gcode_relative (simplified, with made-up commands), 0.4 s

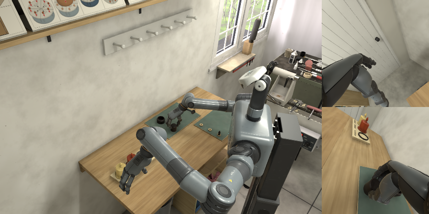R 471 -386 930, 0 0 -100, 87 50 0, 34, tips 16 21 123, 26 72 125, 6 72 124, -14 43 57. L 507 340 1230, 0 -1 -100, -56 -83 1, 96, tips 17 13 122, 29 -106 123, 6 -107 125, -18 -107 121. Camera 236 1042 2169, 18 -78 -60, -97 -24 2

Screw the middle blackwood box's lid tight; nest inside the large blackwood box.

T1 G91 G1 X0.9 Y1.1 Z-0.3 A0.1 B-0.3 C-31.4 S19.2
T2 G91 G1 X-0.2 Y0.0 Z0.0
